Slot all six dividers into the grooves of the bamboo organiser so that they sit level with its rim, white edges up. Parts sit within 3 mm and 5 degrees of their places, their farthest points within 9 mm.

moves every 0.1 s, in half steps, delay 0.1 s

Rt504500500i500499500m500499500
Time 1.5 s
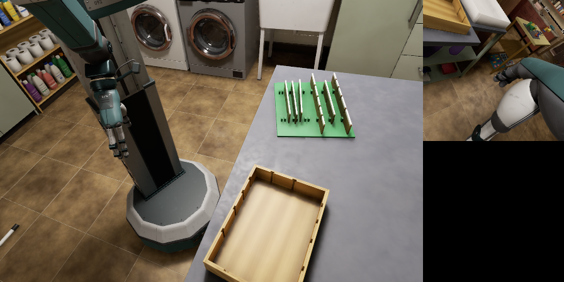C547 R425625372500600500511500401096t515488623i521606624m504606625e423495358

Rt516507501m500485501
Rt515517502i501486503m500484501
Rt512529503i502484503m499487501
Rt507527502i502483503m499484499
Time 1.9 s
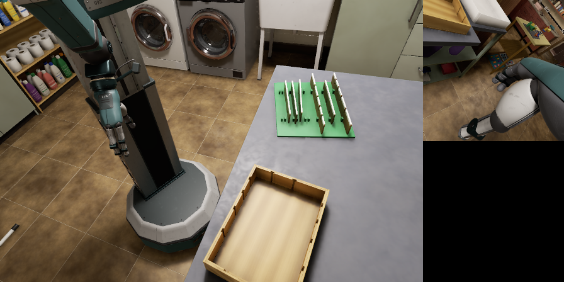C547 R425625372500600500511500401073t531504626i522594627m504591626e423495358

Rt505527499i501485501m500484498
Rt506523497i500486500m501484497
Rt506516497i499487500m501485496
Rt506508498i499489500m501485495
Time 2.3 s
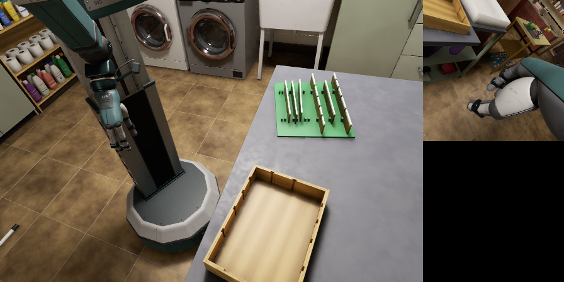C547 R425625372500600500511500401024t538534624i523575628m504571623e423495358

Rt506503498i499490499m501486494
Rt506501498i499489498m500487493
Rt506500498i499489498m500487492
Rt506500499i499491499m500488492
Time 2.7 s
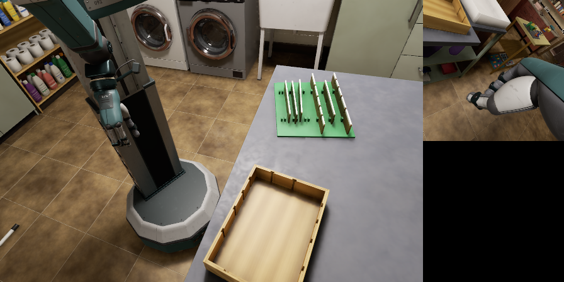C547 R425625372500600500511500401005t546537622i522562626m505553615e423495358

Rt506500499i499493499m501489491
R513500499503500497500t506501498m501490490
R534502497507502490500t506501498m500490490
R568506494513504483500t506501498m500491490
